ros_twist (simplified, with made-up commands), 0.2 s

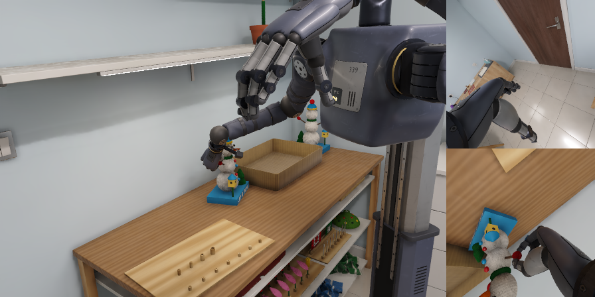R 262 -643 954, -48 -78 -39, 63 0 -78, 8, tips 16 30 124, 16 60 126, 7 45 63, -10 43 56, -22 41 51. L 470 351 1399, 0 0 -100, -100 0 0, 96, tips 15 12 123, 21 -106 124, 4 -106 125, -13 -107 122, -28 -104 102. Camera 694 764 1489, -29 -91 -30, -95 32 -5

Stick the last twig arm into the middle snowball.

right_twist: {linear: {x: -0.002, y: -0.001, z: 0.000}, angular: {x: 0.00, y: 0.00, z: 0.00}}
right_gripper: {position: 0.011}
right_thumb: {thumb_x: -0.003, thumb_y: -0.020, thumb_z: 0.003}
right_index: {index_x: -0.005, index_y: 0.022, index_z: 0.004}
right_middle: {middle_x: 0.000, middle_y: 0.000, middle_z: 0.000}
right_ring: {ring_x: 0.000, ring_y: 0.000, ring_z: 0.000}
right_little: {little_x: 0.000, little_y: 0.000, little_z: 0.000}
left_twist: {linear: {x: 0.000, y: 0.000, z: 0.000}, angular: {x: 0.00, y: 0.00, z: 0.00}}
left_gripper: {position: 0.096}
left_thumb: {thumb_x: 0.000, thumb_y: 0.000, thumb_z: 0.000}
left_index: {index_x: 0.000, index_y: 0.000, index_z: 0.000}
left_middle: {middle_x: 0.000, middle_y: 0.000, middle_z: 0.000}
left_ring: {ring_x: 0.000, ring_y: 0.000, ring_z: 0.000}
left_little: {little_x: 0.000, little_y: 0.000, little_z: 0.000}
